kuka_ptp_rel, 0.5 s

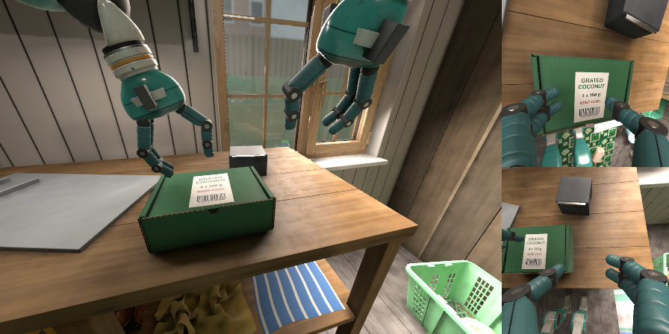R joints 74 67 -39 136 67 -96 165, 450 -172 204, 47 8 -88, 8 -100 -5, 60, tips 0 -39 145, 12 38 146, -12 38 147. L joints 108 54 -90 99 -80 55 -21, 516 39 132, 10 -32 -94, 3 -94 33, 65, tips 0 38 145, 12 -46 147, -12 -42 147. Torso joints 444. Base. Head -11 23. Camera 196 -18 240, 90 -18 -39, -20 -98 0

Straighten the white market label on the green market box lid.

R: PTP_REL {A1 -0.04, A2 0.06, A3 0.05, A4 0.01, A5 0.03, A6 0.04, A7 -0.03}
R: GRIP(59.8)
L: PTP_REL {A1 8.26, A2 15.43, A3 -5.11, A4 26.04, A5 -17.75, A6 5.03, A7 17.90}
L: GRIP(60.6)
L: SET_index({index_x 0.0, index_y 2.4, index_z -0.1})
L: SET_middle({middle_x 0.0, middle_y 0.9, middle_z 0.3})
